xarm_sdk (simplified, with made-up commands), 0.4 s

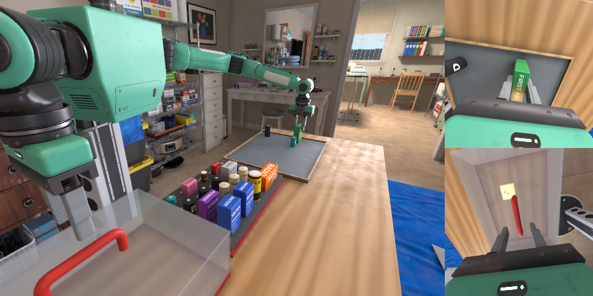R 364 -460 409, 0 0 -100, -97 25 0, 46. L 673 501 270, -1 0 -100, 96 -29 -1, 28. Camera 627 -613 608, -29 88 -39, 95 31 -1
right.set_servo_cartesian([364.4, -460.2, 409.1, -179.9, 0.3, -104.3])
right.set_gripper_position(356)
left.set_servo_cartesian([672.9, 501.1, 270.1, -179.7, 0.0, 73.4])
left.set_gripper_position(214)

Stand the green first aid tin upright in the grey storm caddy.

right.set_servo_cartesian([364.3, -460.2, 409.2, -179.9, 0.3, -104.3])
left.set_servo_cartesian([671.4, 497.0, 310.9, -179.7, 0.0, 73.4])
left.set_gripper_position(176)
